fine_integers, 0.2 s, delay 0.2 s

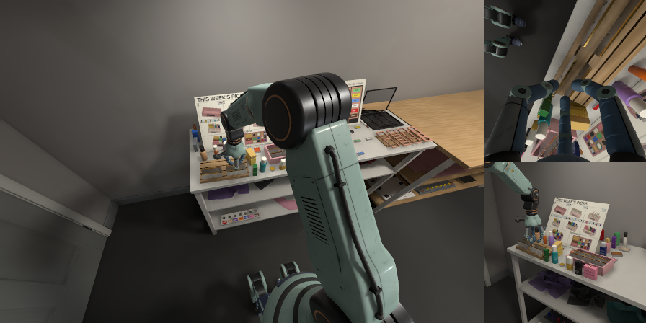R 521 103 98, -1 0 -100, 100 -9 0, 24, tips 0 -20 146, 17 10 147, -17 10 146. Base. Camera 48 191 693, 62 -16 -77, -25 -97 0
52075,10264,9806,-23217,-21153,103,2395,0,-2023,14642,1710,984,14672,-1734,990,14635,0,0,0

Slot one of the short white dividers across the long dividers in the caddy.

52053,10586,9306,-23216,-21102,36,2416,0,-1966,14640,1723,982,14668,-1750,987,14632,1,-2,1
